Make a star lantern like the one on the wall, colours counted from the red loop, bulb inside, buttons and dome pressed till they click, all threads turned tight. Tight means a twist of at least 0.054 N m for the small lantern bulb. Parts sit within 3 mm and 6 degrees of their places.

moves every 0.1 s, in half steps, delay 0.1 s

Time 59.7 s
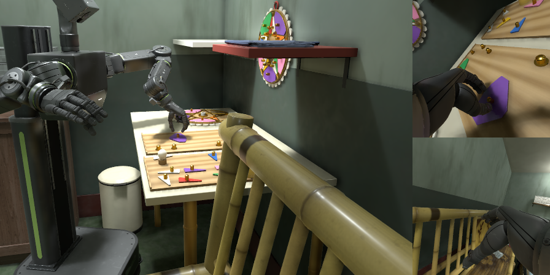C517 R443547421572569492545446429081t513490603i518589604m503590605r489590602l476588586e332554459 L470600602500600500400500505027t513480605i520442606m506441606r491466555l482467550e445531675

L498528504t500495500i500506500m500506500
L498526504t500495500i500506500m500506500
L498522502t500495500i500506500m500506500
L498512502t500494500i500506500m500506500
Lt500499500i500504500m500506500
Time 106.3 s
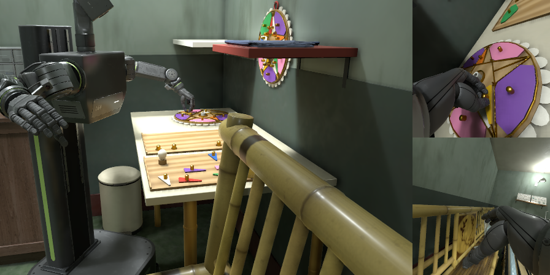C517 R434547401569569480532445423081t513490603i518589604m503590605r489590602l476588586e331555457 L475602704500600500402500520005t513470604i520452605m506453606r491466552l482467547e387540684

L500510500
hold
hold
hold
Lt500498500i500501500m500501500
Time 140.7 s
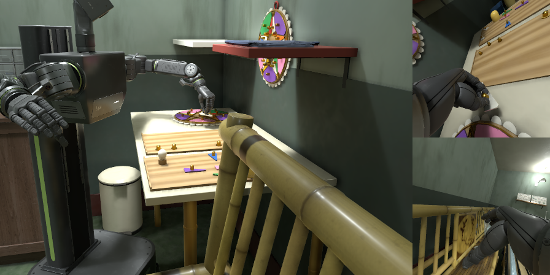C517 R434547401569569480532445423081t513490603i518589604m503590605r489590602l476588586e331554457 L500591655500600499428501570005t513469605i520451606m505454605r492466552l482467547e413540689

L527500658502490501500
L520508624502492501500
L514518586
L509532548
L505540523i499504498m501500500
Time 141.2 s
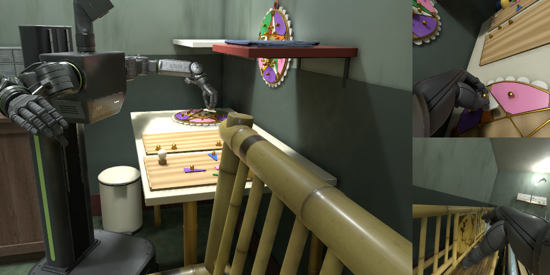C517 R434547401569569480532445423081t513490603i518589604m503590605r489590602l476588586e331554457 L504593681500600499425500566005t513469605i520451606m505454605r492466552l482467547e415541689

L501540509
L499530504
L500520500
hold
hold
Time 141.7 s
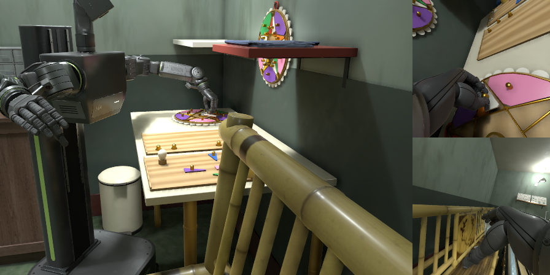C517 R434547401569569480532445423081t513490603i518589604m503590605r489590602l476588586e331554457 L504599683500600500424500565005t513469605i520451606m506453605r492466552l482467547e417542689

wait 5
L499500497
hold
hold
hold
L499508502500498500500
L501516503
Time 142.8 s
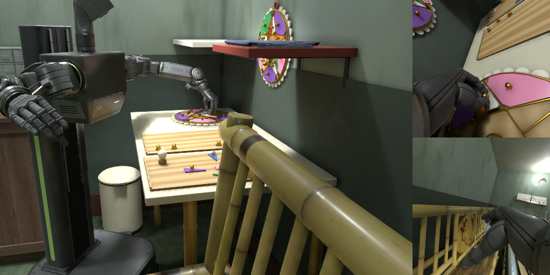C517 R434547401569569480532445423081t513490603i518589604m503590605r489590602l476588586e331554457 L504599682500600500424500565005t513469605i520451606m506453605r492466552l482467547e417542689

L501522503500498500500
L501522503500498500500
L501520503
L499514502
L500510500
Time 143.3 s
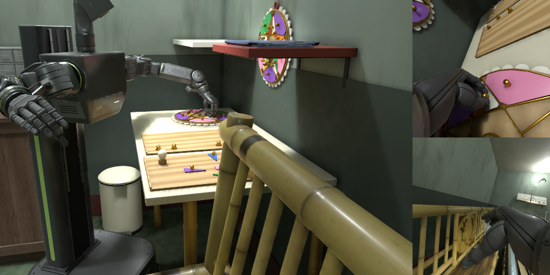C517 R434547401569569480532445423081t513490603i518589604m503590605r489590602l476588586e331554457 L505603683500600500424500564005t513469605i520451606m506453605r492466552l482467547e418542689

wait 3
L500500500t500498500i500502500
L500498500t501500500i500500501
Lt500501500i500499500m500499500
Lt500502500i500498500m500498500
Lt500502500i500497499m500497500
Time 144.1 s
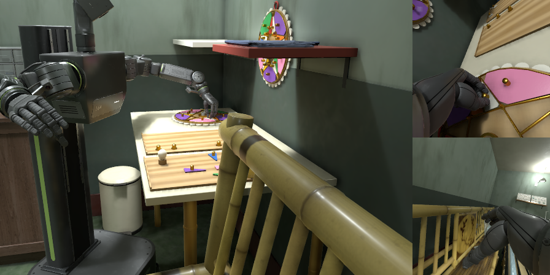C517 R434547401569569480532445423081t513490603i518589604m503590605r489590602l476588586e331554457 L505604683500600500423500564007t513471605i521450606m506453605r492466552l482467547e418542689

L498496499t500503500i500497500m500496500
L498488499t500508499i499492499m500491500r500500501l500500501
L500476494t500510499i499491499m500489500r500500502
L507464475l500500501
L516456448500498500500i500497500r500500502l500500501
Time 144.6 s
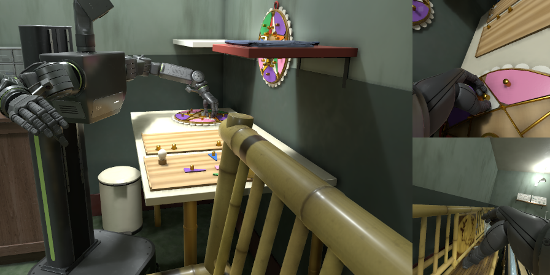C517 R434547401569569480532445423081t513490603i518589604m503590605r489590602l476588586e331554457 L505602682500600500423500564026t513480604i520441605m506442605r492466553l482467548e418542689

L528464408m499499500l500500501
L541476372500496500500l500500501
L548488345500496500500r500500501l500500501
L553494330498494499500
L553498324
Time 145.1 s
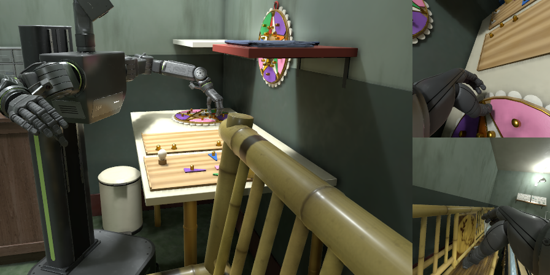C517 R434547401569569480532445423081t513490603i518589604m503590605r489590602l476588586e331554457 L512597661499600501422499562031t513482604i520439605m505439605r492466555l482467549e425539688

L554498322498496499500
L554498322499496497500
L554498322499494497500
L554498322
L554498322498494499500e633502430
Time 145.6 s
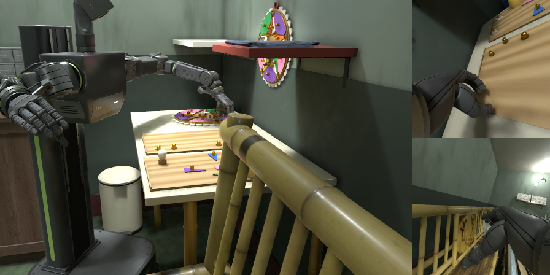C517 R434547401569569480532445422081t513490603i518589604m503590605r489590602l476588586e331554457 L522597630499600501420499560031t513483604i520439605m505439605r492466555l482467550e442539683

L554498322498494499500e632498415
L554498322e631496398
L555498324499494497500e623498386
L555498324499494497500e614498375
L555498324499494497500
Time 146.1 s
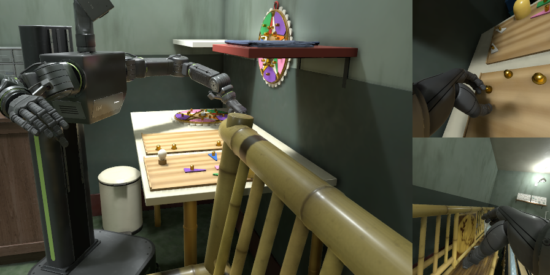C517 R434547400569569480532445422081t513490603i518589604m503590605r489590602l476588586e331555457 L533597595499600500418499557031t513483604i520439605m505439605r492466555l482467550e468540666

L555498324499494497500
L553498324501494498500
L553498324501494498500
L553498324501494498500
L555498324499494497500e533510310
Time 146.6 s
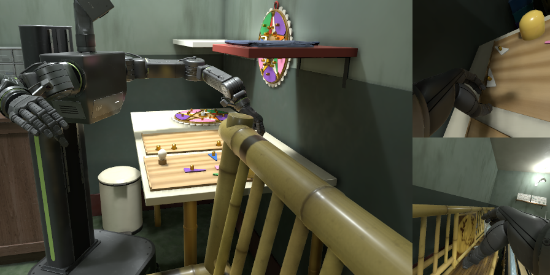C517 R434547400569569480532446422081t513490603i518589604m503590605r489590602l476588586e331554457 L545597556499600500416499554031t513483604i520439605m505439605r492466555l482467550e489542630

L554498328499494497500e516512298
L551500338e494514292
L541506364499496497500
L531512399499496496500
L519516441
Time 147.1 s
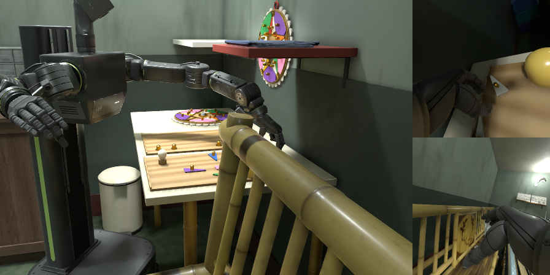C517 R434547400569569480532446422081t513490603i518589604m503590605r489590602l476588586e331555457 L555597527498600500414499552031t513483604i520439605m505439605r492466555l482467550e490544599

L509514474
L505512493
hold
hold
L499500502500500500500
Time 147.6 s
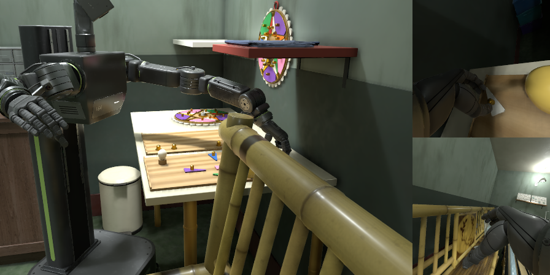C517 R434547400569569480532445422081t513490603i518589604m503590605r489590602l476588586e331555457 L557600519500600500414500551031t513483604i520439605m505439605r492466555l482467550e486547585

hold
hold
hold
hold
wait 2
L497496508
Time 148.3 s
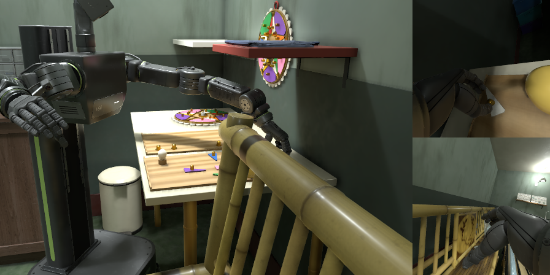C517 R434547400569569480532446422081t513490603i518589604m503590605r489590602l476588586e331555457 L557600518500600500414500551031t513483604i520439605m505439605r492466555l482467550e485547585

hold
hold
L497498503
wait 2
L494506504t500495500i500504500m500505500
L494516506
